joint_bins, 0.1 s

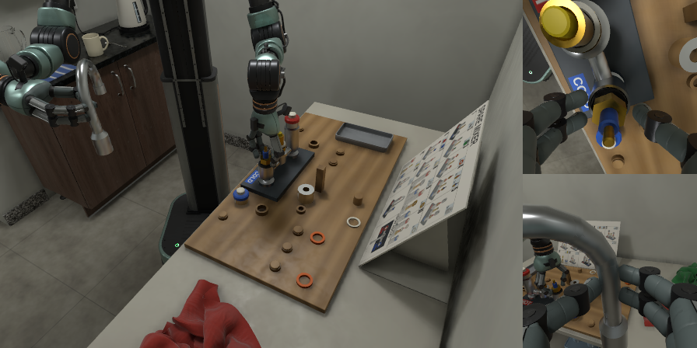R joints 30 3 74 81 -85 14, 605 -32 367, 14 97 -17, 99 -15 0, 13, tips 0 -15 144, 12 15 145, -12 15 145. L joints 3 14 99 14 -101 -139, 434 310 119, 0 0 -100, 78 63 0, 41, tips 0 30 145, 12 -28 146, -12 -29 146. Torso joints 930. Base. Camera 1230 341 717, -77 -4 -64, -3 100 -3

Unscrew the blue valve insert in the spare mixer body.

128 128 128 128 128 128 0 128 128 128 128 128 128 128 128 128 128 128 128 128 128 128 84 128 128 128 128 128 128 128 128 128 128 128 128 128
